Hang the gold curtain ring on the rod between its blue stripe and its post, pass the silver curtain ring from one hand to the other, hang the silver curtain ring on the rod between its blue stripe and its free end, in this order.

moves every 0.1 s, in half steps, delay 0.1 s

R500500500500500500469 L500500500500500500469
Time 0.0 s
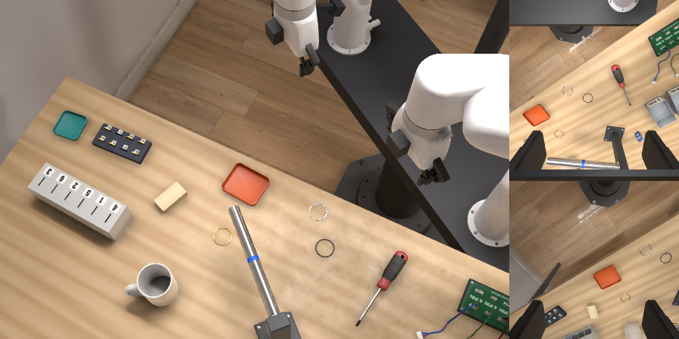C565 R505765436500600500548500412089e546729529 L556759372500600500549500413089e650737356

R495508496500504497500 L497506500504498501500
R488520487500508494500 L492514501509494502500
R476536476498514490500 L484526500514490505500
R469550465496518486500 L479536500519488506500
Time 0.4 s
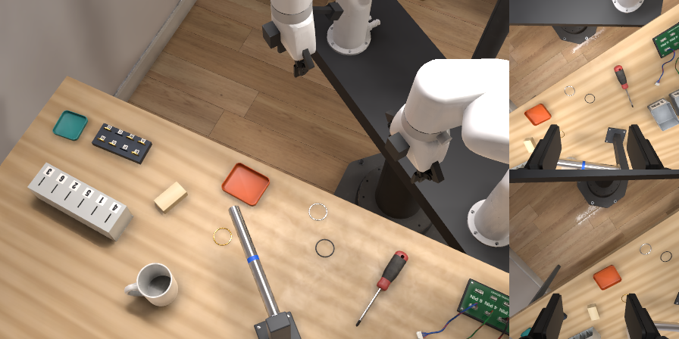C565 R504767434502600500545499411058e546729528 L555761372499600503551503414058e651737356

R462560459494526482500 L473548500523484507500
R457570452494530476500 L469558499529480507500
R454572449494532476500 L467562501532476506500
R452572448493532475500 L467562501532474506500
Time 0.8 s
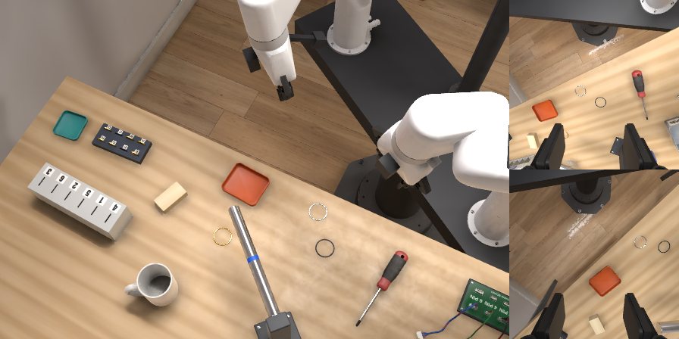C565 R497779426515599496529492405058e543730520 L550770372494598519559518422058e653739354

R455572448491532477500 L469564502529474504500
R454568449491534477500 L469564502530472502500
R455564451493534478500 L470564501530472499500
R458564450493534478500 L470564501528472498500
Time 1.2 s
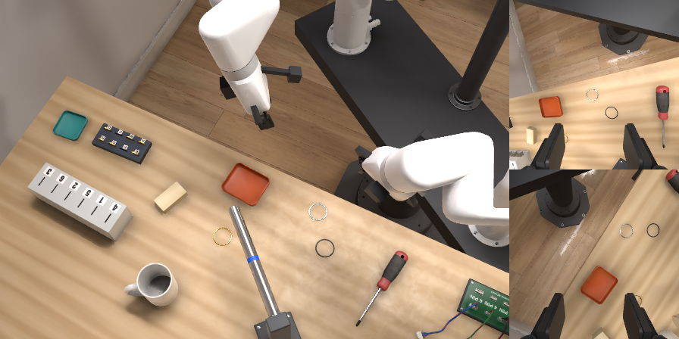C565 R488792416528595487506485401058e537731509 L543782373488593536572533439058e656741352

R460562452491534477500 L473562503527472497500
R458558453490534478500 L475562502527470494500
R460556455490534478500 L476560500528470492500
R464554456491534479500 L477560502526470491500
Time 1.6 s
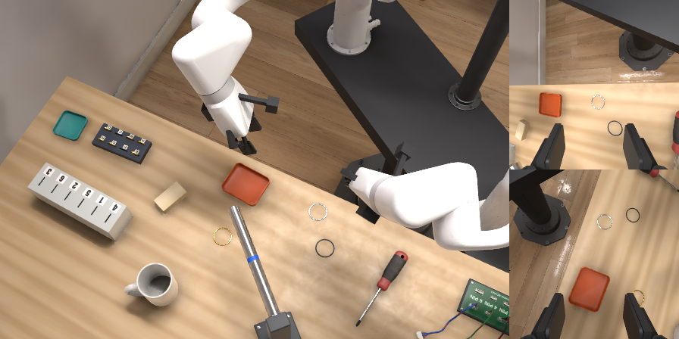C565 R480804407538589476481482403058e531735499 L538794373484586549583539460058e655741352

R464550456491534479500 L479560503525470490500
R467548455491534479500 L479560503523470488500
R467546458490534478500 L479558503523472488500
R469544460490534478500 L482556503523472486500
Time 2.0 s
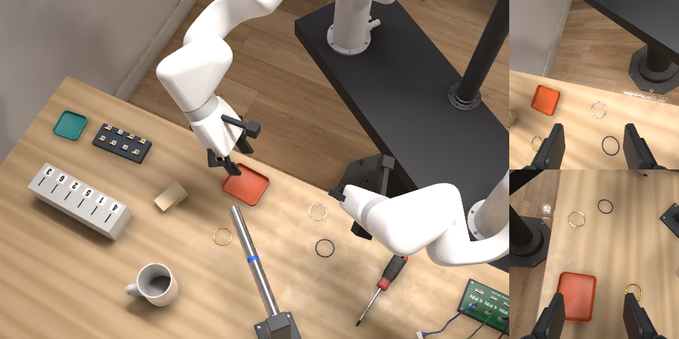C565 R473814399543582463458482411058e525740492 L534805374480578559591537483058e652739352

R470540461491534479500 L480556501523470486500e470494492
R473538461491536479500 L480558504523470486500
R474538459490536481500 L482558503523472486500
R476540458490536481500 L482558503522472484500
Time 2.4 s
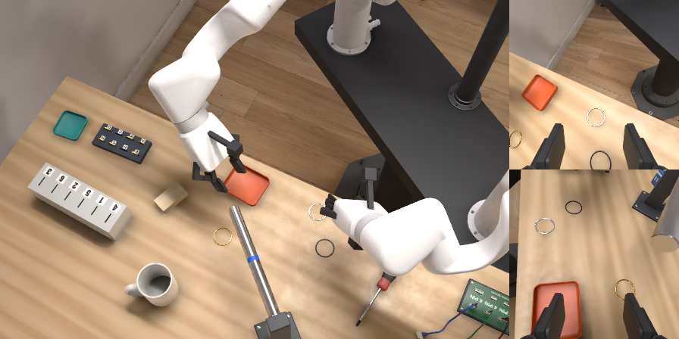C565 R468822391544574448436485424058e520745488 L530816374475571566596528506058e646738351

R474544459491534479500e487524475 L479560503522472484500
R474544459491536479500 L479562506522470484500
R476548455491534479500 L477568509523470486500
R475552452490536481500 L475570513523470486500
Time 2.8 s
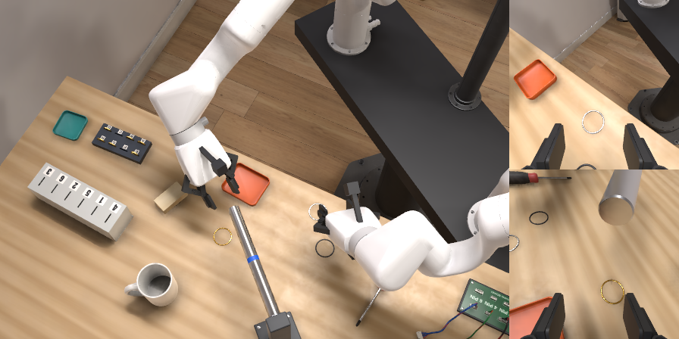C565 R463830383540565435419491442058e517749483 L526827375470563571595515527058e636736351

R477554451492532482500 L474570515520474486500
R485554453492528485500 L476566516516478488500
R491544458495520490500 L479556518511484491500
R498538472497512495500 L484542518
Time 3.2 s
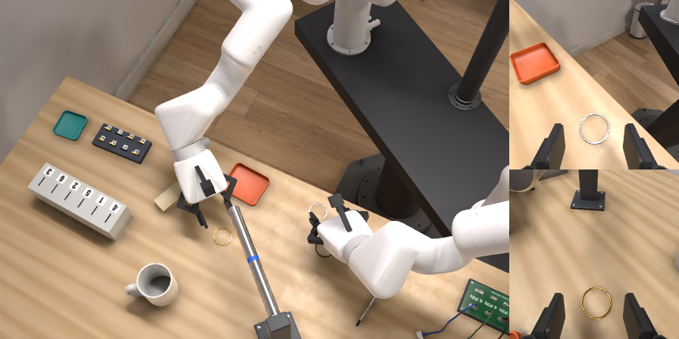C565 R459840374533558425409499459058e513756478 L522840378464557574590502543058e625738345

R502522483 L490524515501496498500
R502510491
hold
hold
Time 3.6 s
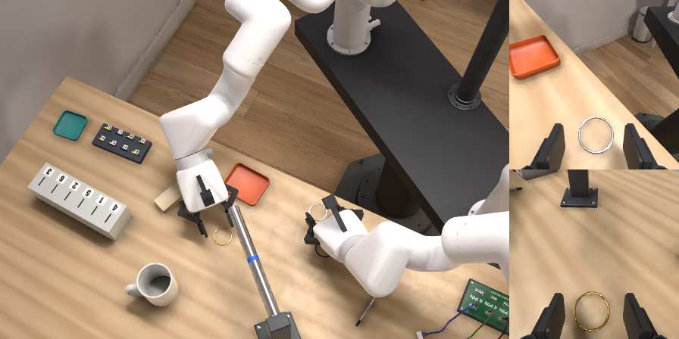C565 R459845371531556424407500462058e512759476 L520845380463556574589499545058e621742339

hold
R504512495 L496510510
R508524491 L494520519
R511534488 L493528526
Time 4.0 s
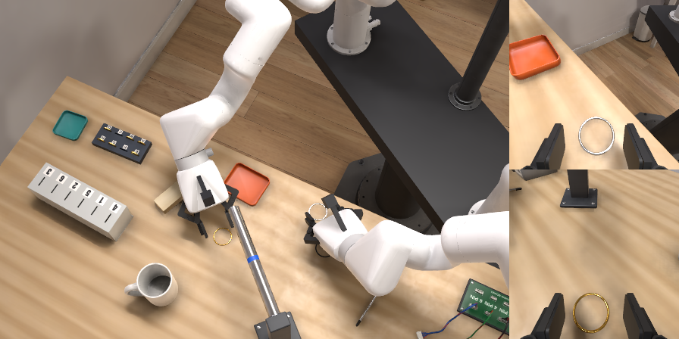C565 R459845371531556423407499462058e512759476 L520846381463556574589500545058e621742339

R509532489 L493530518
R504522493500502500500 L495524514
R503518497 L498516506
R503510500 L499508502
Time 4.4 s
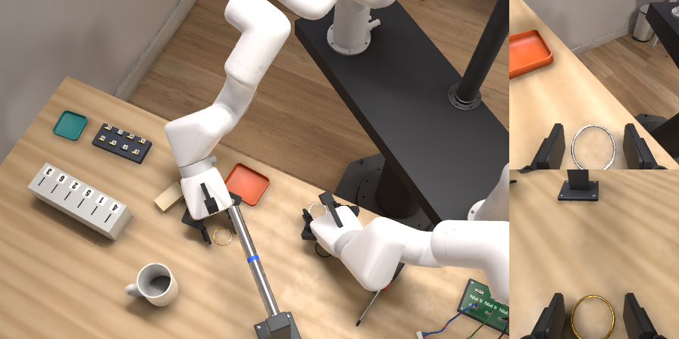C565 R460851369531557424407500463058e511762474 L519851384463556574589500545058e616746334

hold
R500504500
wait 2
R500504500500500500490 L500504500500498500490
R500504500500500500490 L500504500500498500490
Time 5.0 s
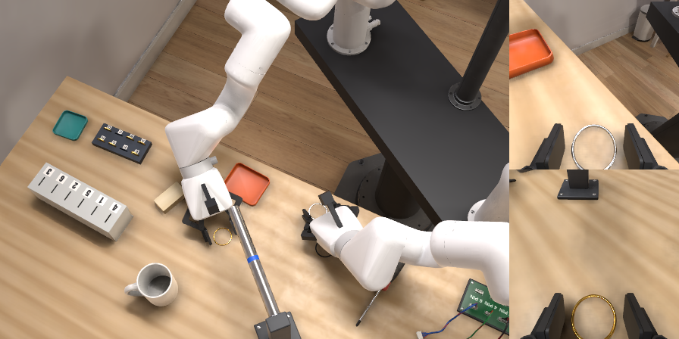C565 R460851369531556423407500463058e511763474 L518851384463556574589500545059e616746333

R500504500500500500481 L500504500500500500490
L500506503500500500490
L500506503500500500490
L500508503500500500490
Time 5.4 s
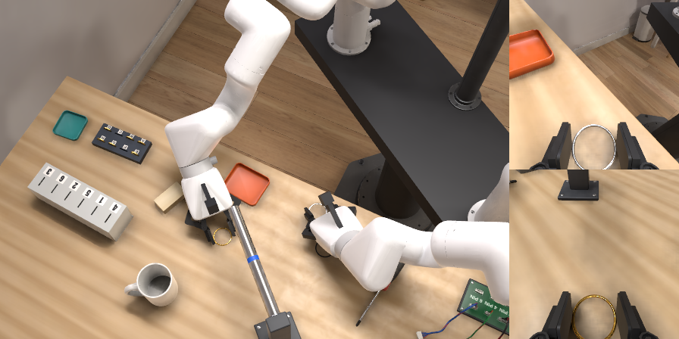C565 R460851369531556423407500462044e511763474 L518851384462556574589500546045e616746333

L500508503499500502490
L500508503497500500490
R500506500500500500490
hold
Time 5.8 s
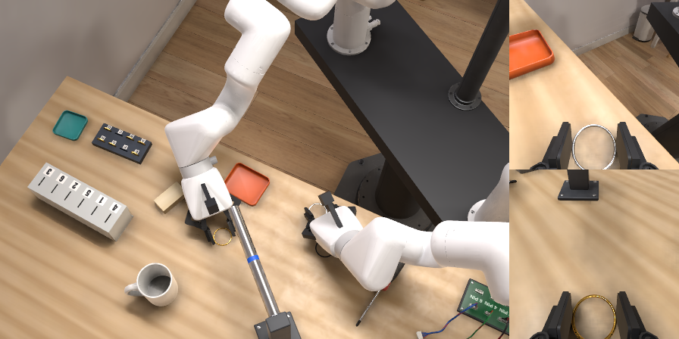C565 R460851369531556423407500462044e511763474 L518851384463556574589500545045e616746333

R499498504501502498500 L502506501500500500500
R496482510501504498500
R493464520502510494500 L503504500
R488446526502518489500 L501502498
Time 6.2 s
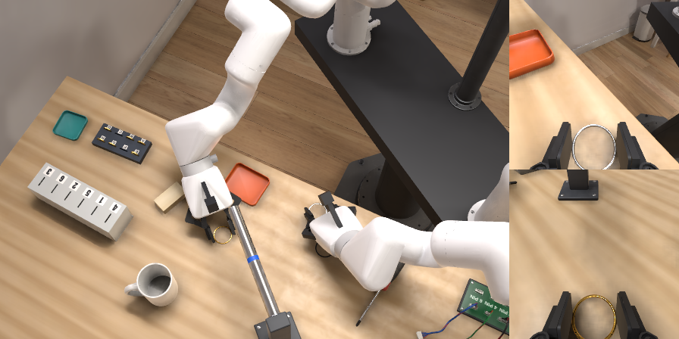C565 R460850370530556423407501464044e511762474 L518851384463556574589500545045e616746334

R487444534504526483500 L503498497
R488448538506530478500 L504496495
R490452536504534477500 L504494495
R490456536504534477500 L503492497
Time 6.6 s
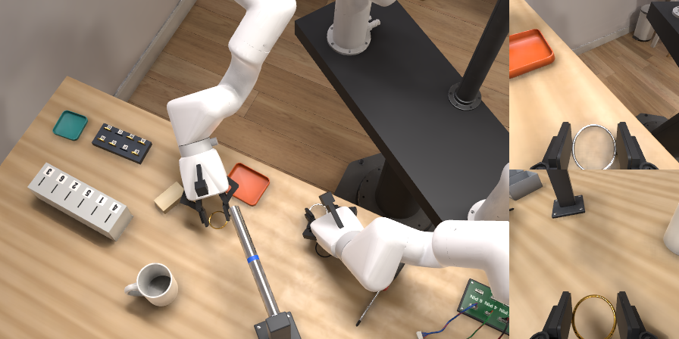C565 R458839377523555420403513481044e515753480 L519850384463556574589500545045e617746334

R492462533505534476500 L501492496
R491462532507536477500 L501492496
R489466531507536477500 L501492496
R494470532507534477500 L502492494e506490511
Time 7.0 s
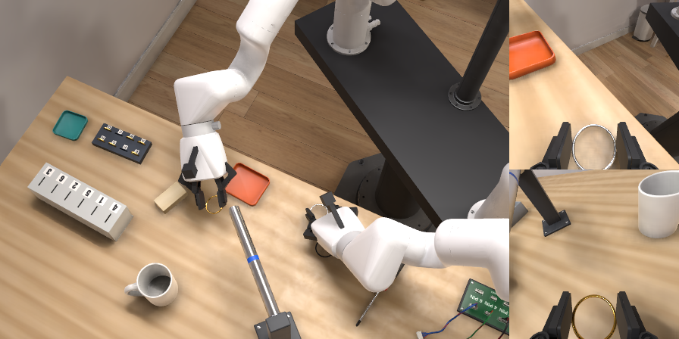C565 R456831383512555417404529505044e520746487 L519849383463556574589500545045e618745335

R491472532505534476500 L502492494e505490512
R492470530505536476500 L504492495
R493472526505536476500 L503492497
R495472524504534477500 L503494497
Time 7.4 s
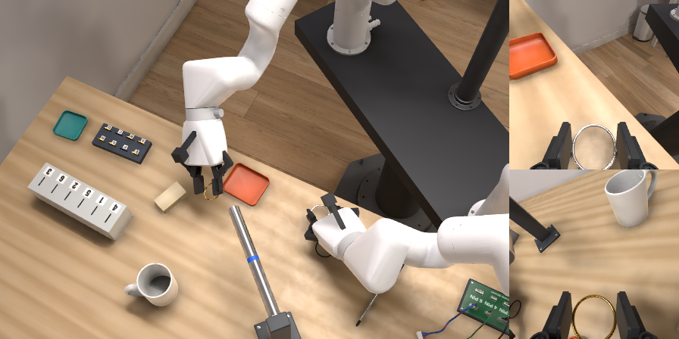C565 R454826389502557418414543528044e524741492 L520847382463556574589500545045e619743337

R495474524504534477500 L501494496
R495476524505534476500 L502492494
R499476520505534476500 L501492496
R498478517505534476500 L501492496
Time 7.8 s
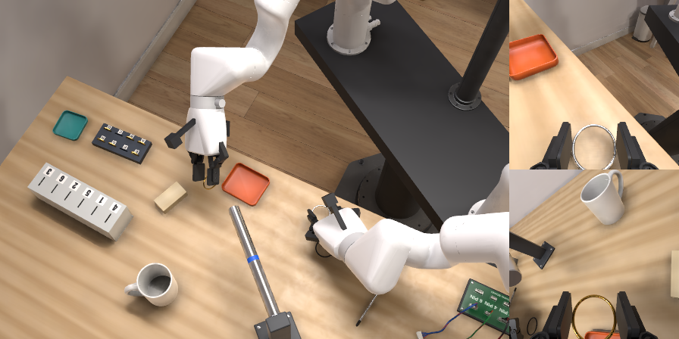C565 R453821394492560420431555548044e529737497 L520846381463556574589500545045e620742338

R500480516503536476500 L503494497
R499482513503536476500 L502492494
R501482511501534474500 L503492497
R503482508501534474500 L502492494
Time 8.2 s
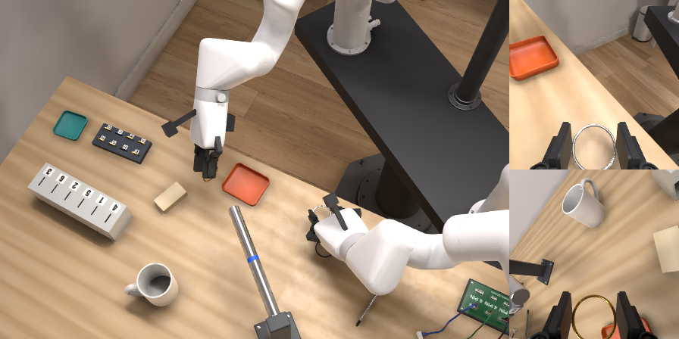C565 R453817397484563424454563562044e532735500 L520845380463556574589500545045e621741339

R503486508501534474500 L501492496
R507488501501534474500 L501494496
R507488498501534474500 L501492496
R507490498500534473500 L502492494
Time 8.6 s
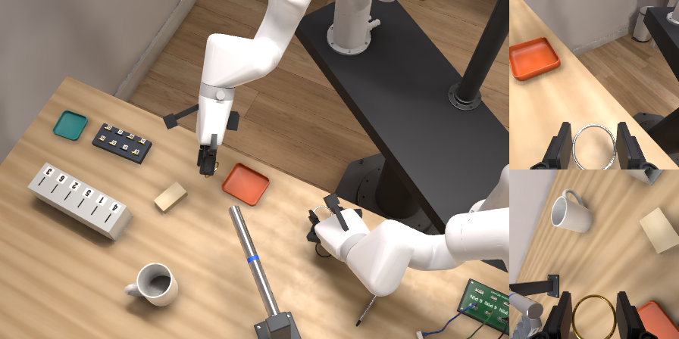C565 R454814398479567429481569570044e534734502 L521843380463556574589500545045e622741340

R510492495498534475500 L504492495
R509494492497534473500 L503494497
R513496488497532473500 L503494497
R511496488497534473500 L503492497
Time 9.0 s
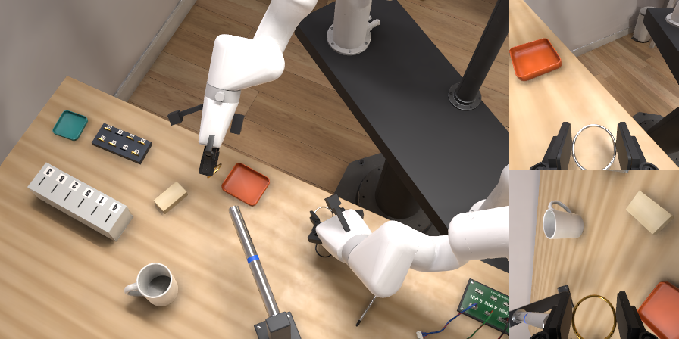C565 R456813397475570433509570570044e536733503 L521842379463556574589500545045e624740342

R513498485497534473500 L502492494
R516498482497534473500 L502492494
R516500482495534475500 L501492496
R514500481494534473500 L501492496
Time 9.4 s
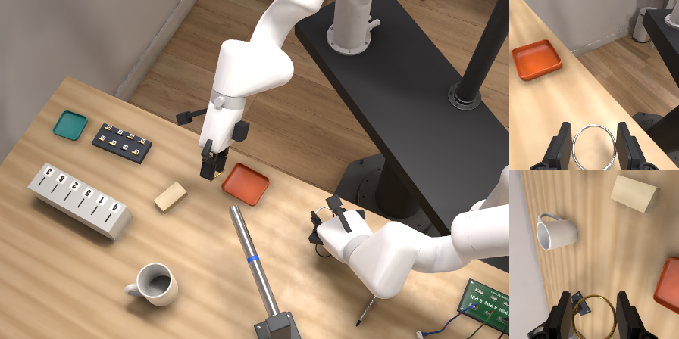C565 R459812394473574438537568564044e537734502 L522840378463556574589500545045e625739343

R517500478495532472500e513504482 L502494494
R517500478495532472500 L502494494
R518498476497532473500 L503492497
R519502472497534473500 L503492497
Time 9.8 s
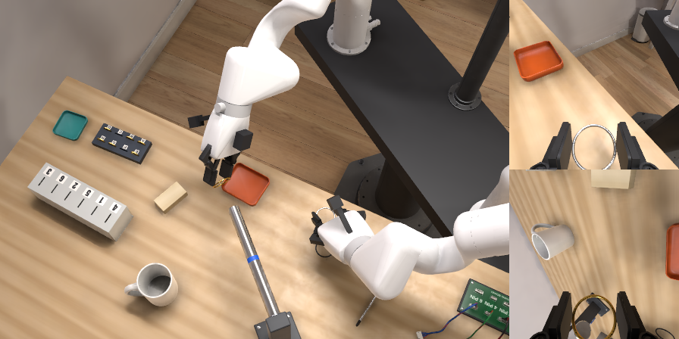C565 R462812390474576441561561551044e539734499 L522839377463556574589500545045e626739344

R519502472497532476500 L501492496
R521498470497528479500 L503494497
R516500472498520485500
R515500471498514487500 L501498498
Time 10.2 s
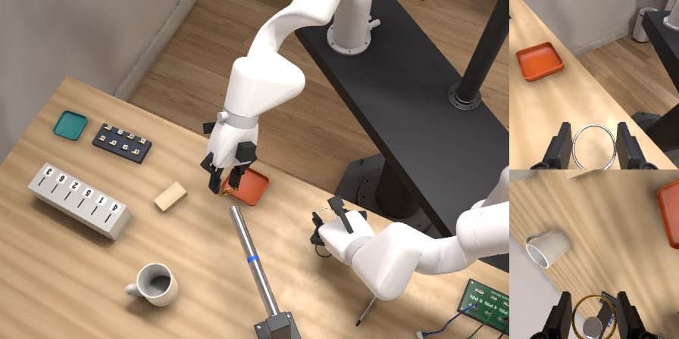C565 R465812384474579445579551535044e541736495 L523837376463556574589500545045e627738345

R511500475498508493500 L500498500
hold
hold
hold
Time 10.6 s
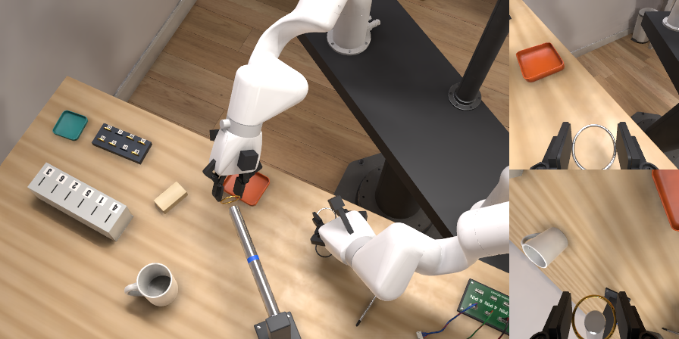C565 R467812380475580445582547531044e542737492 L523837376463556574589500545045e627738345

hold
R505502491
R506504484
R510504474
R510502474
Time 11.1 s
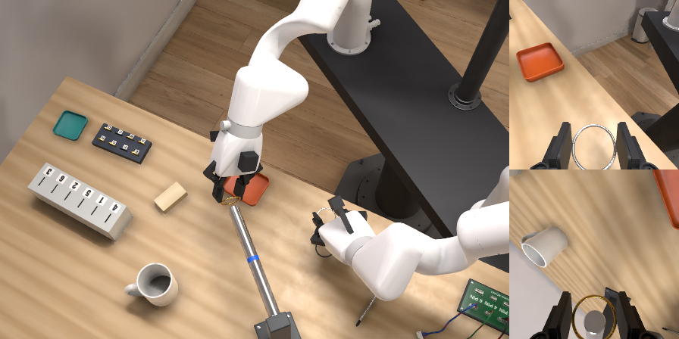C565 R468813379475580445582547531044e542737491 L523837376463556574589500545045e627738345

R511500472
R512502471
R513498461
R518500449
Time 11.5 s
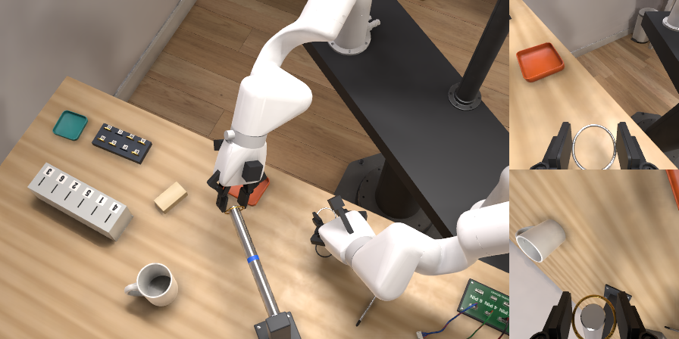C565 R470813374475580445582547531044e543739487 L523837376463556574589500545045e627738345

R525498434
R530502423
R532500414
R535500408
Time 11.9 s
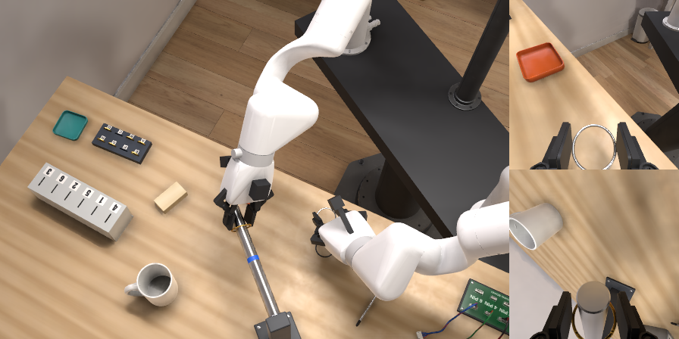C565 R474813362475580445582547531044e544744479 L523837376463556574589500545045e627738345

R535498408
R531500416
R526502430
R521504442
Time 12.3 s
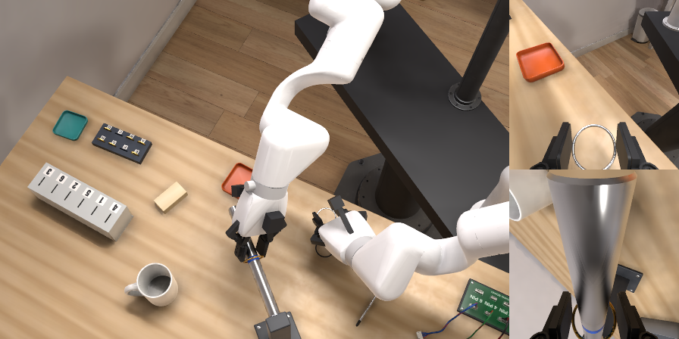C565 R481813345475580446582547531044e545754469 L523837376463556574589500545045e627738345

R516506458
R511504472
R505502486
R501500496500500500525
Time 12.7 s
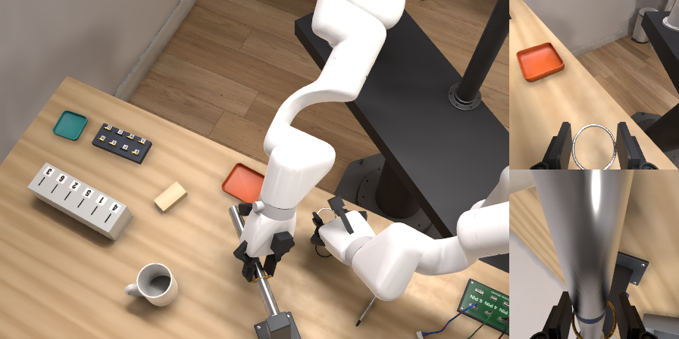C565 R484814336474580446582547531044e544761463 L523837376463556574589500545045e627738345

hold
hold
R500500500
hold
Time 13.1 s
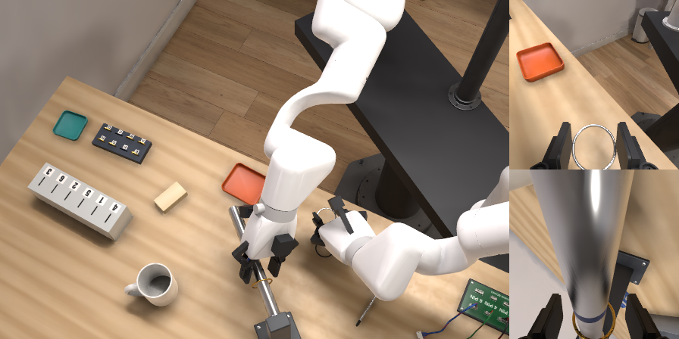C565 R484814335474580446582547531069e544762463 L523837376463556574589500545045e627738345

hold
hold
hold
R506484502 L500492497504500501500e502500501
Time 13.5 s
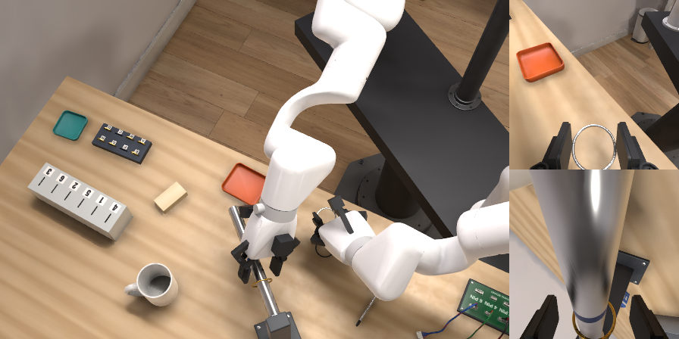C565 R484814335474580446582547531069e544762463 L523837376463556574589500545045e627738345

R513466506 L502484494509502502500
R522440511500496500500 L502474489514506505500
R527428518500492500500 L503466487520508504500
R531420532502484501500 L500458484526510504500
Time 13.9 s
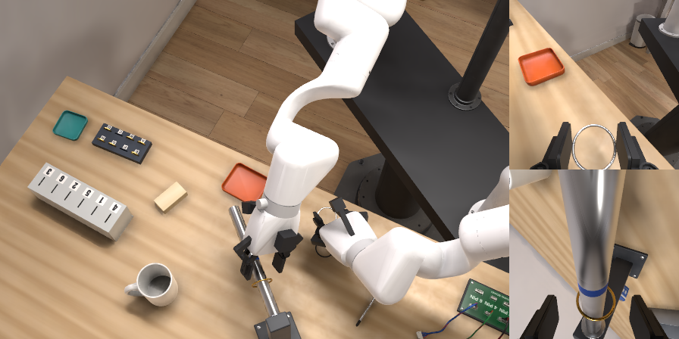C565 R486808336475580445582548532069e545759465 L523835375463552577590499544045e628738344

R533416545500476503500 L502454486527510505500
R532424552500466503500 L502452483530512505500
R527446558503462503500 L503450484530512505500
R515466556503460503500 L502450483529512504500e503532460
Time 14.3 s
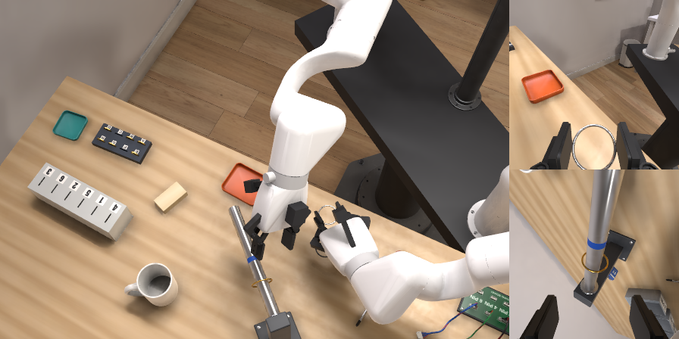C565 R493793344482579442576549543069e546748475 L523826372467537587592495538045e630743336

R514474554503460503460 L503448484529510504500e500532463
R517478554502460504460 L502448483530510502500e499536462
R518480555502460504460 L503450484531512503500e497540458
R525482556500460506466 L502448486531512503500
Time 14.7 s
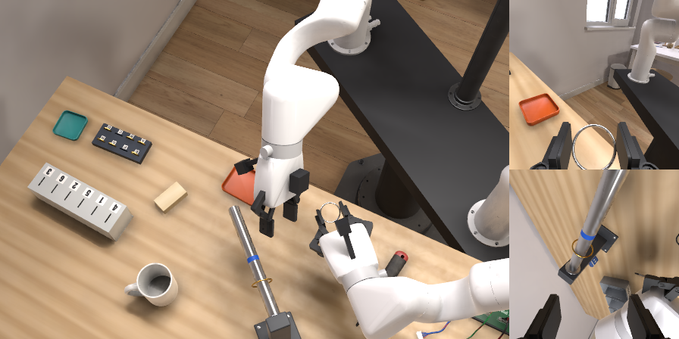C565 R496787354495580440560550562058e544740486 L524816369472519594595490530045e631749329

R528478559498460506500 L501448487530512502500
R542476561496460507500 L499446483528512501500
R551474563494462510500 L500446484528512501500
R565476562492464512500 L500444484530512499500
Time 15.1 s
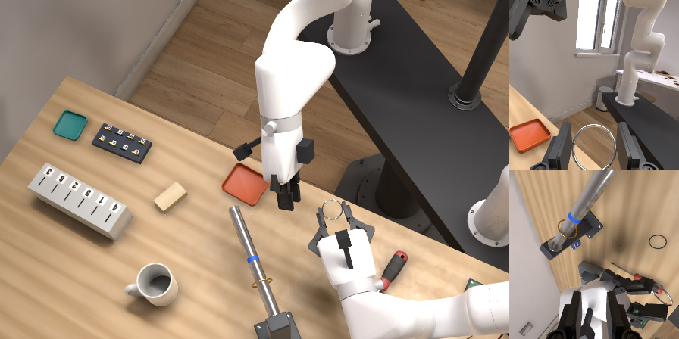C565 R502783366508579439539554575024e542734498 L524806366480499598597486520045e630757322

R579480558489464512500 L501444487531512498500e487534475
R576492540489470512500 L498450490527512497500
R563508523491476511500 L498458493521510497500
R547520501495484506500 L498468493515508498500
